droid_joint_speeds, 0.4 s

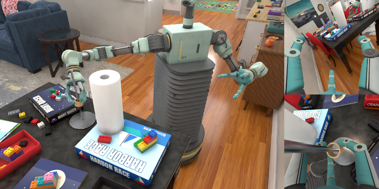R joints 123 115 -99 85 -106 86 -86, 315 -712 141, 70 5 -71, -61 -48 -63, 36, tips 0 -23 144, 25 10 145, -26 11 146. L joints 15 34 -1 129 -101 72 -141, 415 105 176, 30 -95 -7, -95 -30 4, 142, tips 0 82 147, 71 -41 147, -71 -41 147. Torso joints 243. Camera 1182 -601 749, -79 20 -57, 25 97 0

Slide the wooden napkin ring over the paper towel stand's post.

[0.19, 0.11, -0.46, -0.07, 0.11, -0.34, -0.08, 0.85, 0.000, 0.000, 0.000, 0.000, 0.000, 0.000, 0.000, 0.000, 0.000, 0.00, 0.00, 0.00, 0.00, 0.00, 0.00, 0.00, 0.00, 0.000, 0.000, 0.000, 0.000, 0.000, 0.000, 0.000, 0.000, 0.000, 0.001]
